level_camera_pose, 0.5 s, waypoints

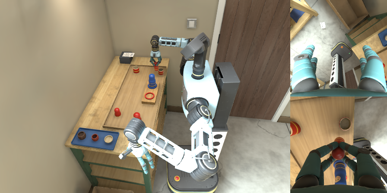R 25 979 1471, 0 100 0, 96 0 -29, 0, tips 19 -8 129, 19 9 129, -19 12 130, -19 -12 131. L -84 829 472, 0 100 0, -64 0 77, 112, tips 19 66 131, 19 -66 131, -19 -66 131, -19 66 131. Base. Camera 1139, -5 68 73, 100 7 0
R506745618500600500596500471000t500500500i500500500m500500500r500500500 L479707368500600500436500577112t500500500i500500500m500500500r500500500 B500500500

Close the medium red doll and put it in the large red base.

Rt499504498i500492496m500491496r500513494 L479707368500600500436501577112 B501476462
